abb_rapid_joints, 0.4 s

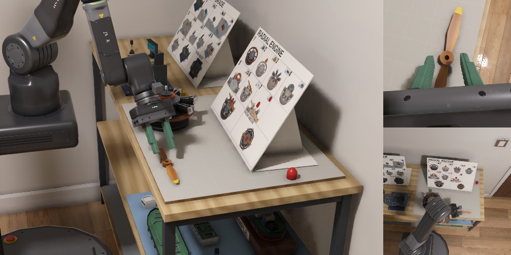R joints 45 43 122 -140 23 -16, 378 -332 60, 19 -55 -81, -94 -33 0, 39. Torso joints 463. Base. Camera 67 -1748 836, 24 86 -44, 97 -26 1
MoveAbsJ [45.4,43.1,122.1,-140.5,23.2,-16.1], vmax, fine, tool0;
g_MoveTo 39.3;
Set_torso [463.4];
Set_base [0.0,0.0,0.0];

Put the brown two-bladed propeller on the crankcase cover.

MoveAbsJ [46.3,47.7,119.5,-143.7,25.1,-13.1], vmax, fine, tool0;
Set_base [0.1,0.1,0.0];
